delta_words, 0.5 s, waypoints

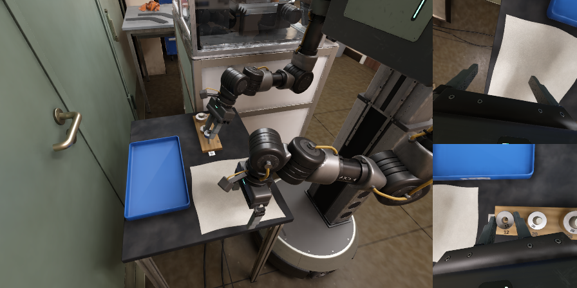R -25 524 607, -42 88 -22, -46 0 89, 37. L 74 525 304, -14 99 -4, -26 0 97, 110. Base. Camera 594, 0 69 72, 100 0 0

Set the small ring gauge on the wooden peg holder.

R right 2 down 34 away 1 tipaway 0 close 8 L right 0 B500500500
